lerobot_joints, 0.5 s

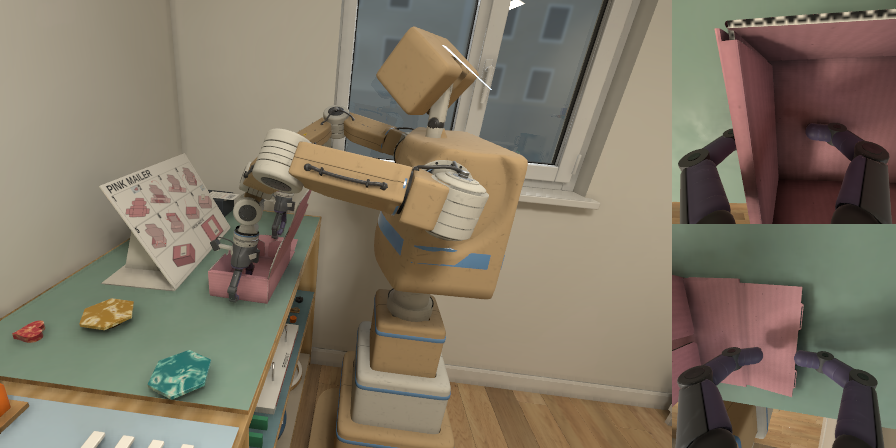R joints 107 33 -125 96 -52 10 -114, 438 -239 30, 9 17 -98, -2 -99 -17, 32, tips 0 -30 130, 0 18 128. L joints 102 -4 -123 73 -62 13 -103, 452 98 15, 9 5 -99, -2 -100 -6, 44, tips 0 31 130, 0 -30 131. Torso joints 482. Base. Camera 182 822 530, 5 -93 -37, -99 -9 8
{"right_j1.pos": 106.7, "right_j2.pos": 32.5, "right_j3.pos": -124.6, "right_j4.pos": 96.4, "right_j5.pos": -51.7, "right_j6.pos": 9.5, "right_j7.pos": -114.3, "right_grip.pos": 25, "right_thumb_x.pos": 0.0, "right_thumb_y.pos": -30.3, "right_thumb_z.pos": 130.2, "right_index_x.pos": 0.0, "right_index_y.pos": 18.2, "right_index_z.pos": 127.8, "left_j1.pos": 101.6, "left_j2.pos": -3.9, "left_j3.pos": -123.2, "left_j4.pos": 72.5, "left_j5.pos": -61.9, "left_j6.pos": 13.3, "left_j7.pos": -103.1, "left_grip.pos": 35, "left_thumb_x.pos": 0.0, "left_thumb_y.pos": 30.9, "left_thumb_z.pos": 129.8, "left_index_x.pos": 0.0, "left_index_y.pos": -30.0, "left_index_z.pos": 130.8, "t1.pos": 481.6, "forward.pos": 0.0, "left.pos": 0.0, "turn_left.pos": 0.0}

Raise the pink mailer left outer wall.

{"right_j1.pos": 105.6, "right_j2.pos": 32.6, "right_j3.pos": -124.9, "right_j4.pos": 96.0, "right_j5.pos": -50.8, "right_j6.pos": 8.5, "right_j7.pos": -114.7, "right_grip.pos": 34, "right_thumb_x.pos": 0.0, "right_thumb_y.pos": -30.4, "right_thumb_z.pos": 130.1, "right_index_x.pos": 0.0, "right_index_y.pos": 29.5, "right_index_z.pos": 130.8, "left_j1.pos": 100.5, "left_j2.pos": -5.3, "left_j3.pos": -124.4, "left_j4.pos": 71.3, "left_j5.pos": -62.3, "left_j6.pos": 13.0, "left_j7.pos": -103.0, "left_grip.pos": 40, "left_thumb_x.pos": 0.0, "left_thumb_y.pos": 36.6, "left_thumb_z.pos": 135.8, "left_index_x.pos": 0.0, "left_index_y.pos": -30.1, "left_index_z.pos": 130.7, "t1.pos": 481.1, "forward.pos": 0.0, "left.pos": -0.2, "turn_left.pos": 0.0}
